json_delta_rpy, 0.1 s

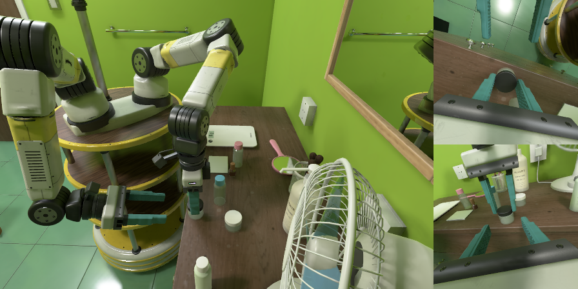R 584 -149 54, 48 83 -29, 87 -50 0, 68. L 632 -66 52, 0 0 -100, -78 63 0, 46. Camera 1013 -341 573, -60 57 -56, 68 73 1

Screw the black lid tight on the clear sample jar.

{"right": {"position": {"x": 3.0, "y": 5.9, "z": -2.0}}, "left": {"position": {"x": 0.3, "y": -0.3, "z": 3.6}, "rotation": {"roll": 0.0, "pitch": 0.0, "yaw": 8.7}, "grip": 0.31}}
